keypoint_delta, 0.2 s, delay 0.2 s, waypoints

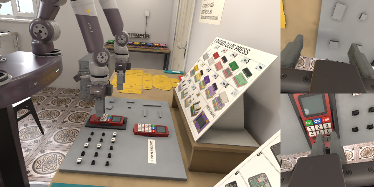R -133 365 652, 0 100 -1, -3 -1 -100, 15. L -75 331 899, 1 100 0, -3 0 -100, 94. Base. Camera 1274, 3 39 92, 100 -7 0

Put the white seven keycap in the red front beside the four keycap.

R493513532500499498499500507 L501500500497500499498501499 B500500500
